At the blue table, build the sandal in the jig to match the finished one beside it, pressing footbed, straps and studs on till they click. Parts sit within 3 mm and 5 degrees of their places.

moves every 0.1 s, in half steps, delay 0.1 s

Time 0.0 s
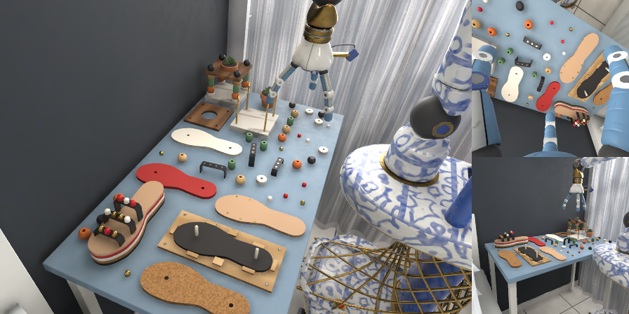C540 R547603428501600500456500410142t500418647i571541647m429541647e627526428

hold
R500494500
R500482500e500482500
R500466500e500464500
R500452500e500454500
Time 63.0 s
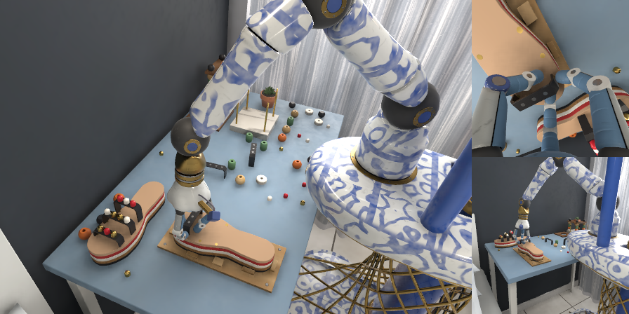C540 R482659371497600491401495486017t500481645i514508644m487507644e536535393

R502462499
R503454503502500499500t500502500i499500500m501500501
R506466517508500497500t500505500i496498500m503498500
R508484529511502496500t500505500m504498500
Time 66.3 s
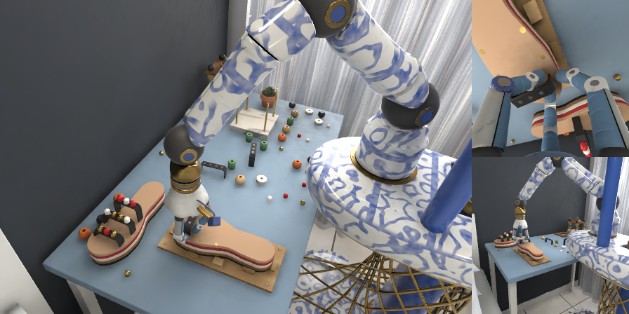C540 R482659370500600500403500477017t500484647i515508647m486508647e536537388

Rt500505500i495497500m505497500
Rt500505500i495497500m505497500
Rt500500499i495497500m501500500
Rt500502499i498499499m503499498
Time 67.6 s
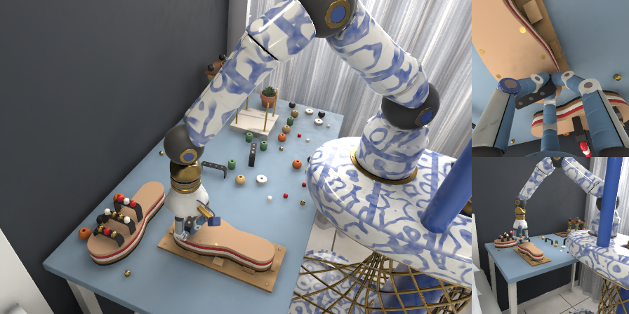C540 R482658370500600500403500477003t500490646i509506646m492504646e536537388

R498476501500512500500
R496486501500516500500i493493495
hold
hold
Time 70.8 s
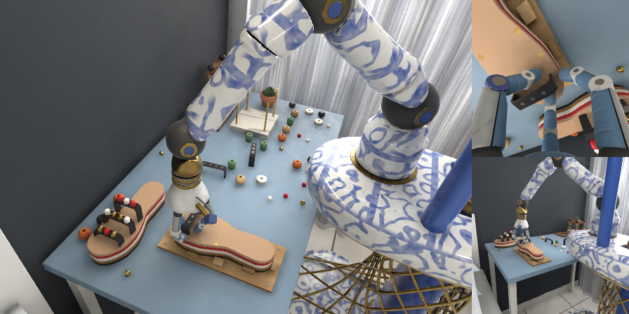C540 R482659371499600495401498488028t500478647i519511646m481511646e535536390

R500488500
R500476500
R501462502
R501458504502500499500t500503500i498499500m502499500
R508468516504500499500t500505500i496498500m504498500
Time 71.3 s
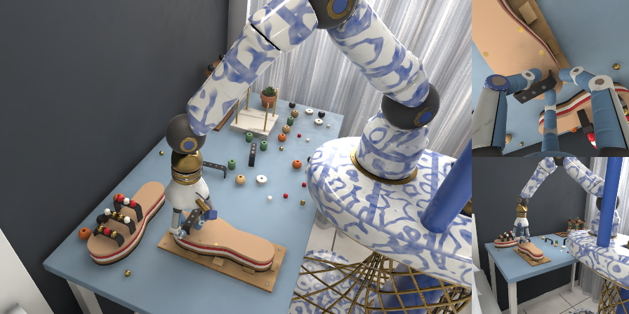C540 R482655371499600495401498488028t500478647i519511646m481511646e537534391

R512482530506500498500t500505500
R513494533506500498500t500505500i496497500m504498500
R509498527506500498500t500505500i496497500m504497500
R507500515t500505500i496497500m504497500
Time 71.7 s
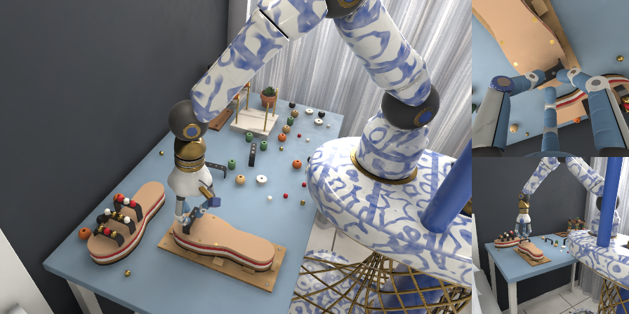C540 R484650376500600498401499488019t500483647i515509647m485509647e540530392

Rt500505500i496498500m504497500
Rt500505500i495498500m505498500
Rt500505500i495498500m505498500
Rt500505500i495497500m505497500
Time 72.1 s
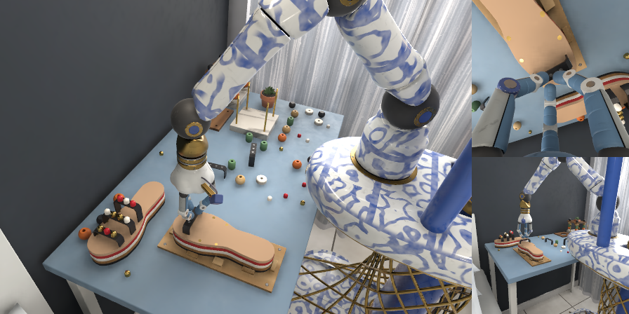C540 R485650378500600500401500488007t500490647i511506647m489506647e541530392

Rt500505500i495497500m505497500
R500500500t500501499i498499499m502499499
R498508501t500505497i494496496m506496496
R497516503t500506497i494496496m506496496
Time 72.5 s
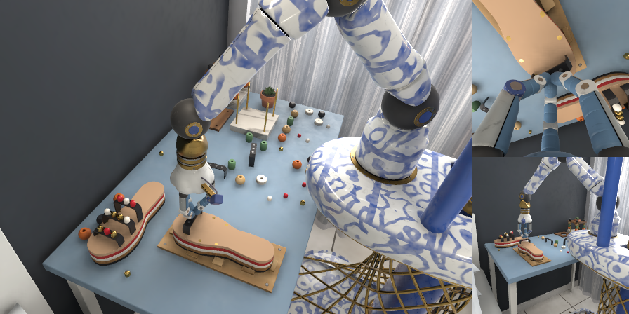C540 R485650378500600500401500488000t500493648i507505648m493505648e541530392

R499522503i494496497m506496497
R500522500
R502522499t500505498
R500530500t500520488i476486482m524486482
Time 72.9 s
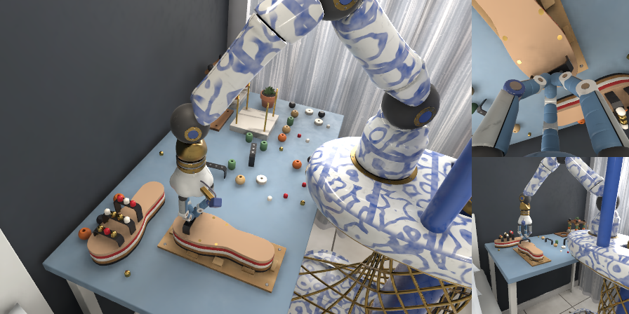C540 R484653378500600500401500488000t500494647i507504647m493504647e539531392

R500530500t500533474i462477460m538478460
Rt500539464i457474444m543474444
hold
Rt500538466i458475446m542475446
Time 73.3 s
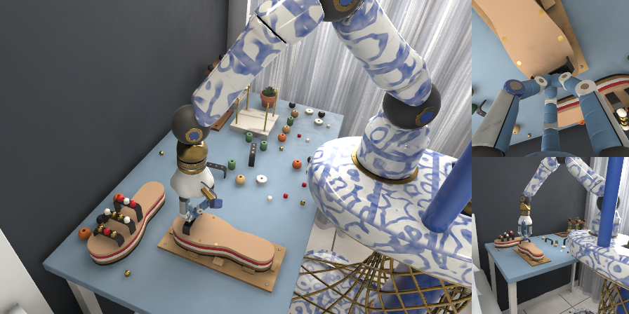C540 R484653378500600500401500488000t500496645i505504645m495504645e539532392

hold
hold
R500528500
R500530500
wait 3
R498516501
R498500501t500537467i458475447m542475447
R501478504t500526479i467480465m533480465
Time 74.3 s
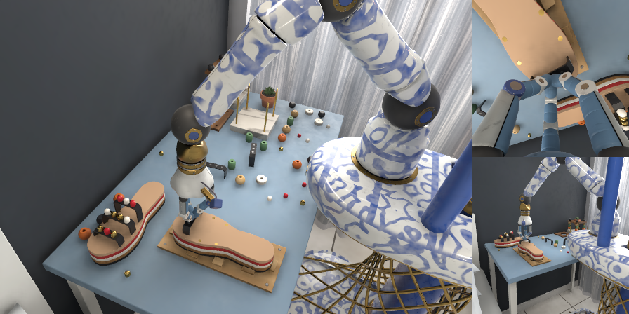C540 R484653378500600500401500488000t500496645i505504645m495504645e539532392

R505460513500502500500t500502494i491494490m509494490
R513468538500508500500t500484501i512506500m488506500
R520492565500514500500t500483502i515508502m485508502
R528512590500518500500i513508503m487508503
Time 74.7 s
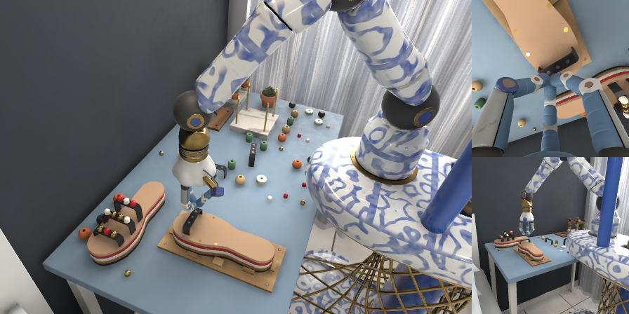C540 R486648383500600500400500491006t500487644i509505644m491505644e542528394

R533520603500520500500
R534522607502522499500
R534522607502522499500
R534522607500522500500
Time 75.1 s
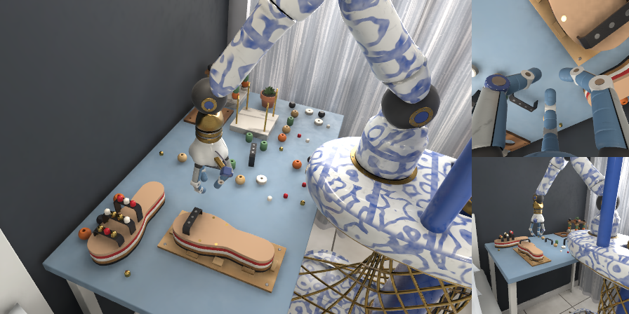C540 R493652404500600500400500506029t500477647i519511647m480511647e544526403

R534522607500522500500
R532522601502522499500
R530520589502520499500
R523514568500514500500
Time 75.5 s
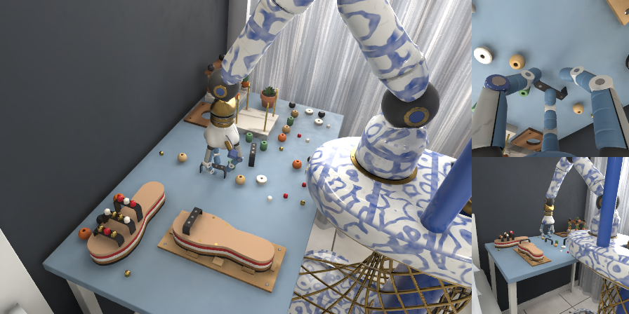C540 R500656425500600500402500522029t500477647i520511647m480511647e544526414

R515508545500508500500
R507504521502504499500
R502502506
hold
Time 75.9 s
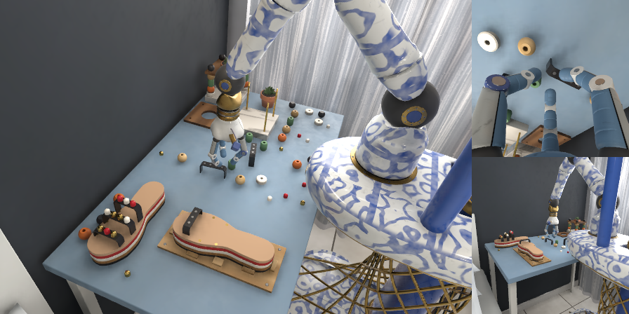C540 R502658433500600500404500527029t500477647i520511647m480511647e544526419

hold
R500512500
R500526500
R501540502
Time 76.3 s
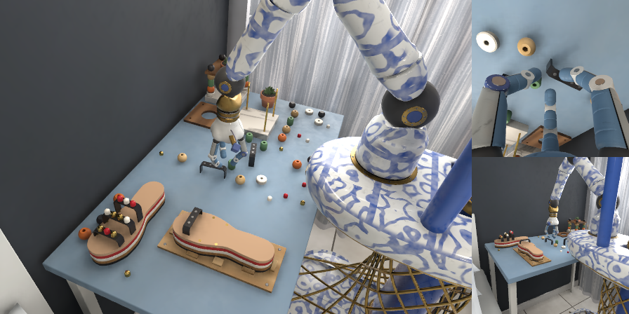C540 R502660433500600500404500527029t500477647i520511647m480511647e543527419

R503546501
R502542499
R500532500
R500518500
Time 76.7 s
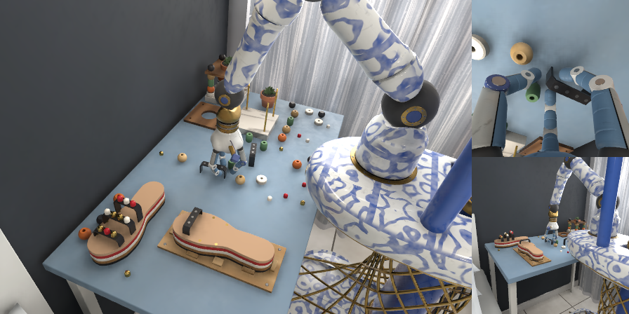C540 R503667433500600500404500527029t500477647i520511647m480511647e538532421

hold
hold
Rt500504500i498499500m502499500
Rt500506500i496497500m504498500
Rt500506500
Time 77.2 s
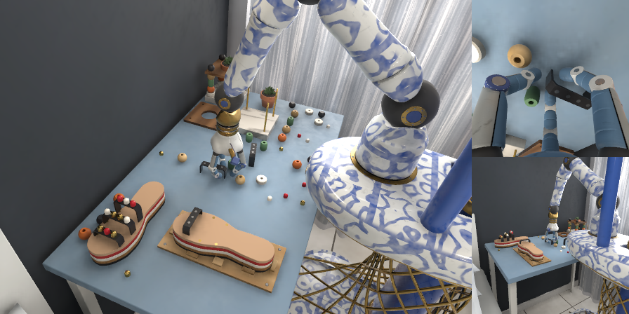C540 R503670433500600500404500527028t500478647i519511647m481511647e537534421

Rt500506500i496497500m504497500
Rt500506500i495498500m504497500
Rt500506500i495498500m505497500
Rt500506500i495498500m505498500
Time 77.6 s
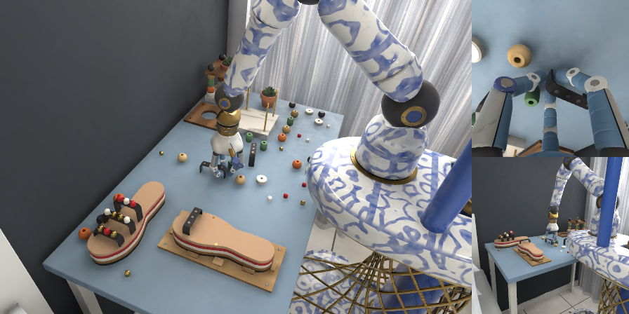C540 R503670433500600500404500527016t500486647i515508647m485508647e537534421

Rt500506500i495497500m505498500
Rt500501500i497498500m505497500
Rt500504497i496497497m504497497
Rt500507495i492495494m508495494
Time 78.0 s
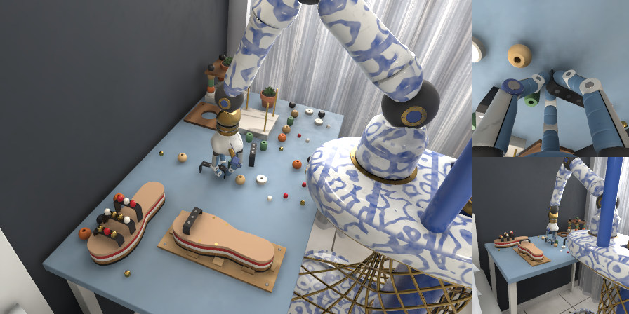C540 R503670433500600500404500527007t500490648i511507648m489507648e537534421

Rt500511494i490493493m510493493
Rt500510495i492494495
Ri494493496m506493495
Rt500509496m505493496
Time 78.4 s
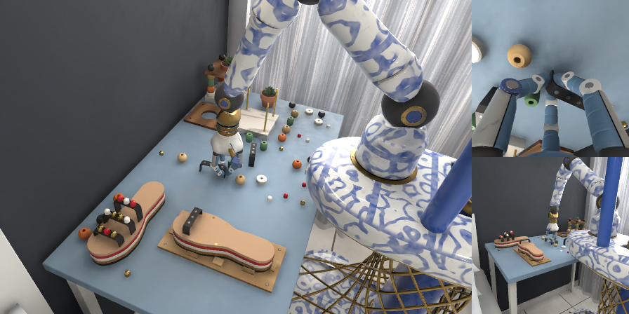C540 R503670433500600500404500527002t500491646i507506645m493506645e537534421

Ri495493496
hold
R500496500i493494495m507494495
R500484500
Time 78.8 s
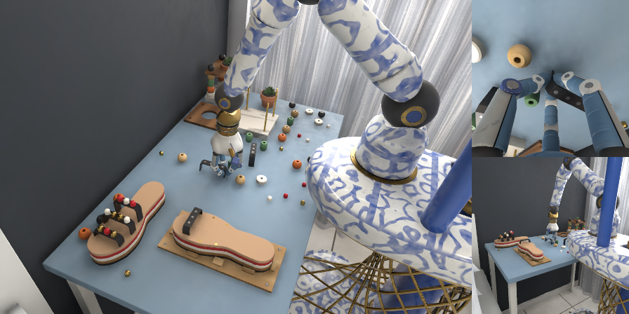C540 R503670433500600500404500527002t500491647i507506645m493506645e537534421

R500470494500496500500
R498458475500480500500
R495450453500462500500
R492450433500446500500
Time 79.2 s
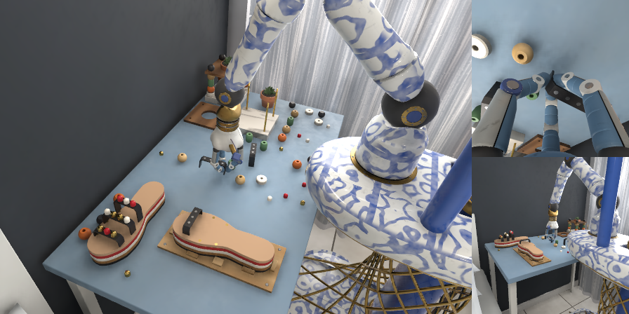C540 R502664431500600500402500522002t500491647i507506645m493506645e540530420

R493454422500438500500
R491456417499432498500
R491458417499432498500
R491460417500432500500
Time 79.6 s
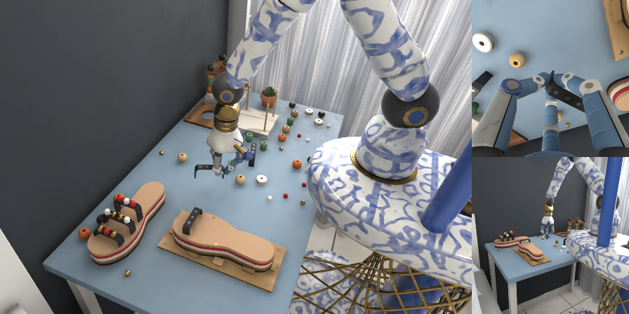C540 R501655416500600500402500479002t500491647i507506645m493506645e546524413

R491464417500432500500
R491472417500432500500
R491484417500434500500
R492502420499436498500
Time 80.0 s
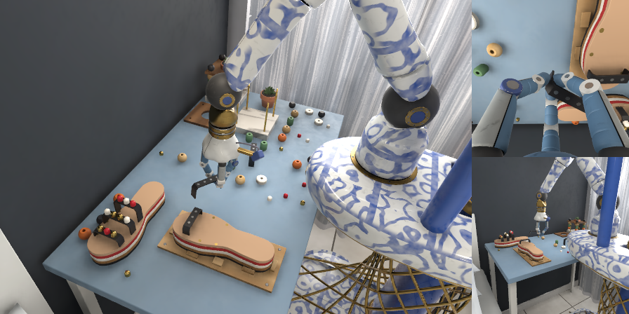C540 R499647399500600501424500435002t500491647i507506645m493506645e549521409

R493518429499442498500
R492524446500456500500
R495520466498472501500
R499512484498488501500
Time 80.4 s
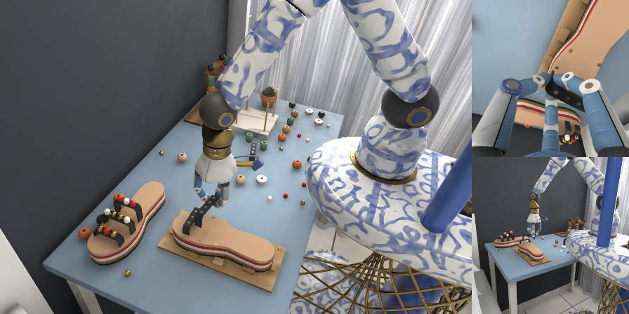C540 R497649386501600501453501412002t500491647i507506645m493506645e545524405

hold
hold
R500500500500500500500
Re503500490
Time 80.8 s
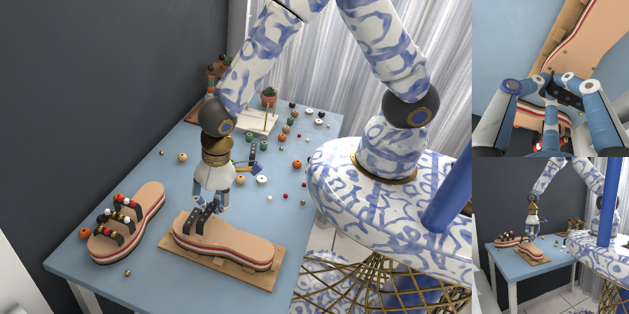C540 R497651382500600500461500408002t500491647i507506645m493506645e544525404

R500504500504500501500t500507496i495495497m505495497
R500508500508500499500t500506497i496495498m504496498
R500516500512500498500i497496498m503496498
R498520501514500497500t500506497
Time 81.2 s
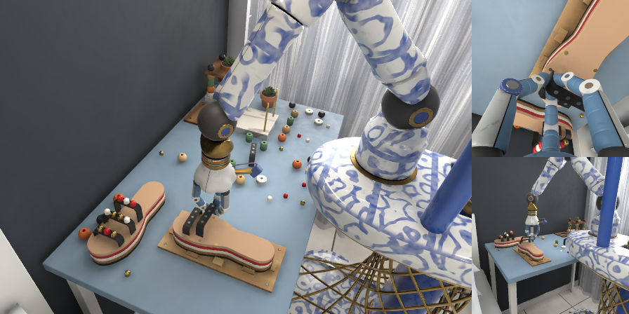C540 R497652382500600503461503408002t500491647i507506645m493506645e544526401

R497518499510500499500t500505497i497496498m503496498
R499516498i498496498
Rm502496498
Ri498497498m502497498
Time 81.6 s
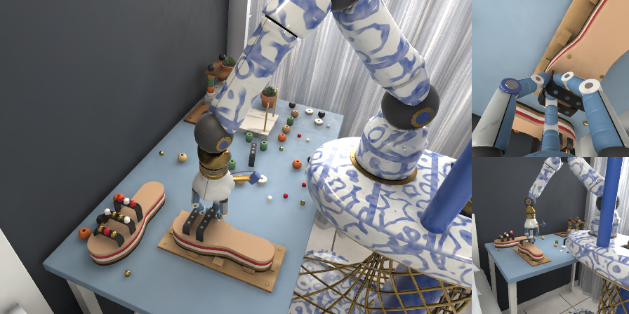C540 R496656383502600509461509408003t500491647i507506645m493506645e541529397

Rt500505498
hold
Ri498497499
R499500498m502497499
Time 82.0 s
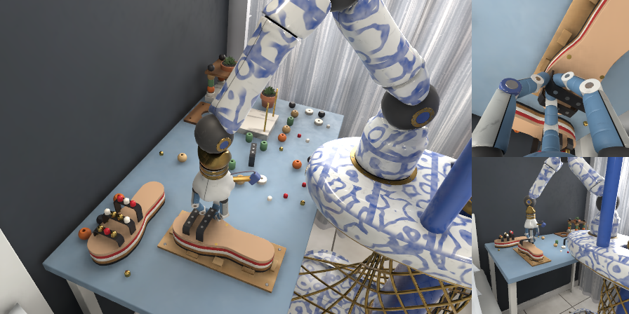C540 R497656383501600509461509408003t500490647i507506645m493506645e541529397

R499500496t500504498i499498499m501498499
R499500496t500501500i500499500m501499500
Rt500499500i501500500m499500500
Ri501501500m499501500
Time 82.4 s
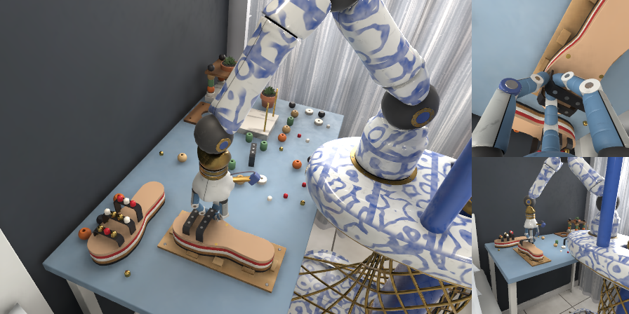C540 R496656382501600509461509408004t500489647i507506645m492506645e541529397

Rt500499499i502501500m498501500
Rt500498499i503502500m497502500
Rt500493499i506503500m494503500
Rt500489500i509504501m491504501
R500500500t500492500
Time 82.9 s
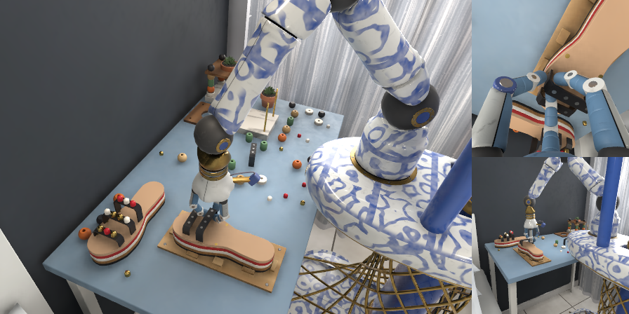C540 R496656382501600509461509408014t500484646i512508645m488509645e541529396

Ri505502501
Ri503501501m495502502
Rm494502502
Rm493502502
Rm492502502
hold
R498498501m492503502
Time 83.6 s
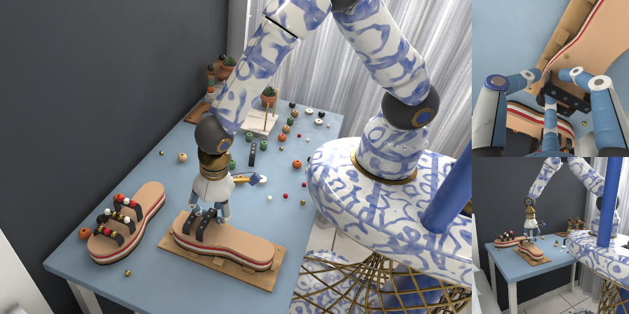C540 R497656382501600509461509408026t500478647i519511647m484510645e541529396

R498488501m491503503
R498476501
R498462501m493502502
R499456498t500503500i498498500m501499500
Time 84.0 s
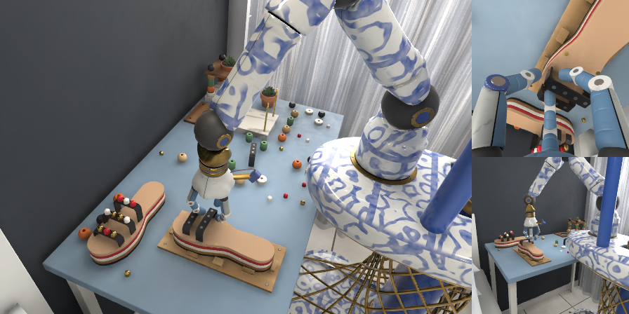C540 R496653382501600509461509408031t500478647i519511647m477512648e542528397

R494466483494500500500t500505500i496497500m507497499
R487482468488500502500t500505500i496497500m508497499
R484494465486500503500t500505500i495497500m507497499
R488498470490500501500t500505500i495497500m506497499
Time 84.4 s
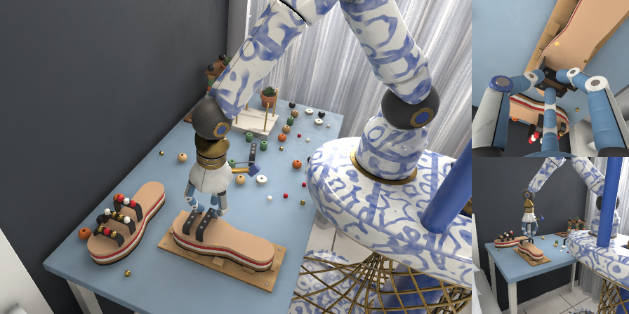C540 R494647378500600504461504408021t500483647i515509647m482510647e545525399

R492498484494500500500t500505500i495497500m506497499
R498500494t500505500i495497500m505497500
Rt500505500i495497500m504498500
Rt500505500i495497500m504498500
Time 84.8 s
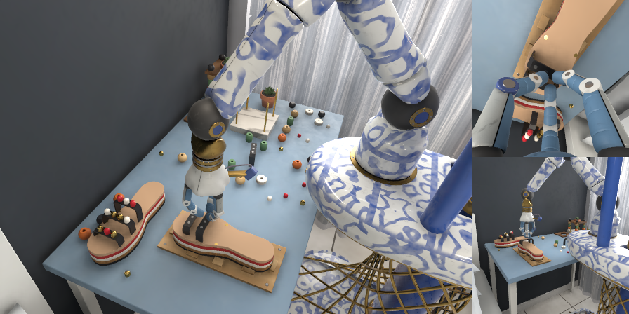C540 R493647374500600500461500408008t500489647i510505647m488507647e544526399

Rt500505500i495497500m505497500
Rt500505500m505497500
R500500500i497498499m505497500
R500508500t500504498i494496497m504497498
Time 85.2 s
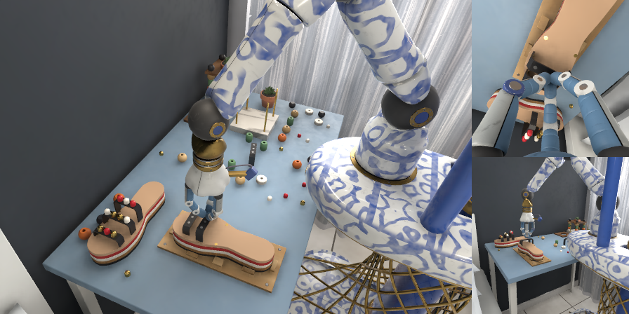C540 R493647374500600500461500408000t500493648i507504648m492505648e544526400

R500518500t500506497i493496496m506497496
R500522500
R500522500i493495496m506496497
R499526503t500513493i485491490m514492491
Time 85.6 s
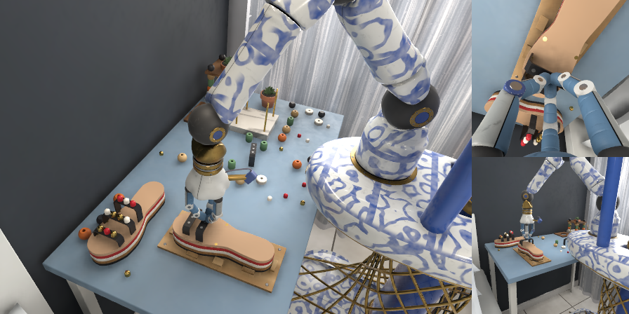C540 R493649374500600500461500408000t500493647i506503647m493504647e543527399

R499532503t500528481i467481470m532481471
R498532501t500539466i457475446m542476448
Rt500539464i456474443m543475444
hold
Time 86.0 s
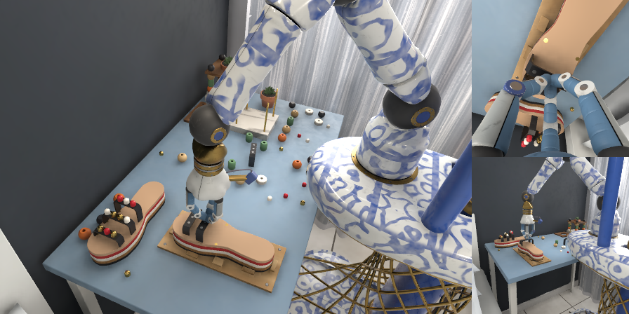C540 R493650374500600500461500408000t500496646i504504646m495503646e542528399

Ri457474444m542475445
hold
Rm542475446
R496526501
R498514501
R498500501t500537467i457474446m542476447
R499478504t500527478i466479464m533481465
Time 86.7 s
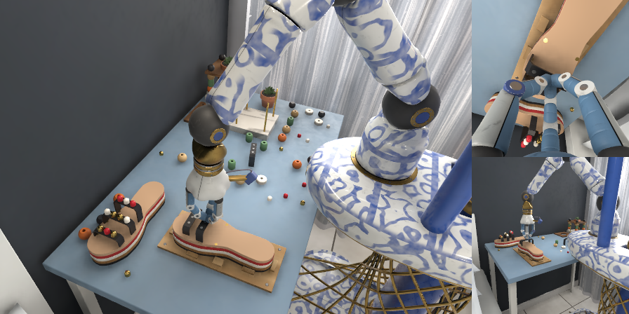C540 R493650374500600500461500408000t500496645i504504646m495503646e542528399

R503460514t500503494i491493490m509494490
R516468541500496500500t500484501i513506500m488506500
R526490569500494500500t500483501i515508501m486508501
R533508590500492500500
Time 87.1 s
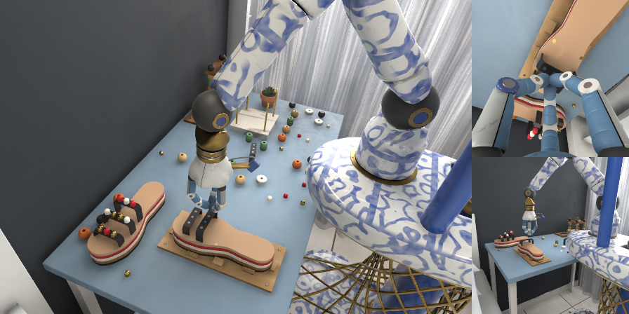C540 R495645380500600500463500407006t500487645i509505644m490505644e546524402

R536512600500492500500
R538514605500490500500m497502501
R539514607500490500500
R540514605502490499500
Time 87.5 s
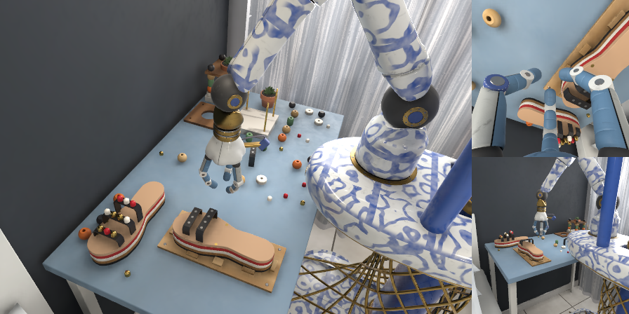C540 R503647400500600499468499405029t500477646i519511647m480511646e551520412

R540514605502492499500
R538514605502492499500
R538514605502492499500
R538514605502490499500
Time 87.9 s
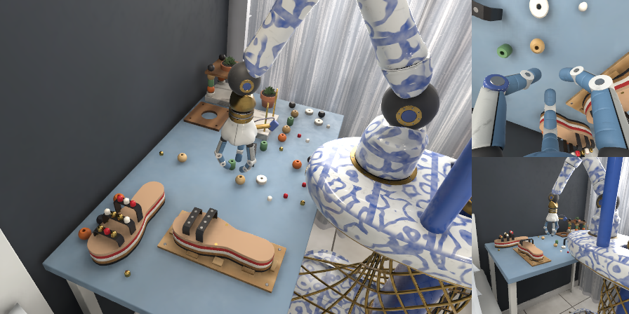C540 R511650422500600500474500403029t500477646i520511647m480511647e555519423

R540514605502492499500
R540514605500492500500
R539512603500492500500
R535512598502492499500
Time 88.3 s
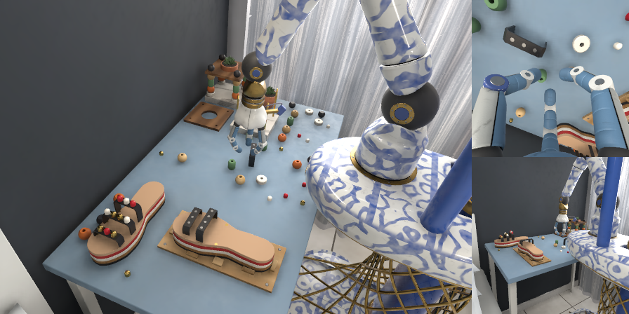C540 R519653443499600499481499402029t500477646i520511647m480511647e560520435

R532510588502492499500
R525508568502494499500
R517504543
R509502520502498499500
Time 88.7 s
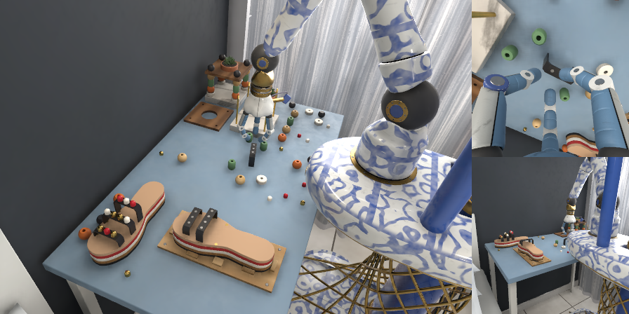C540 R525655460499600499486499401029t500477646i520511647m480511647e564522445

hold
hold
hold
R497512499
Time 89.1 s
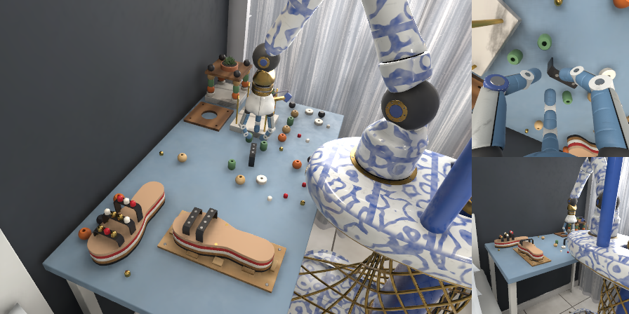C540 R525655461500600500486500401029t500477646i520511647m480511647e565523446

R497526497500502500500
R497540497
R497544497
R499540498
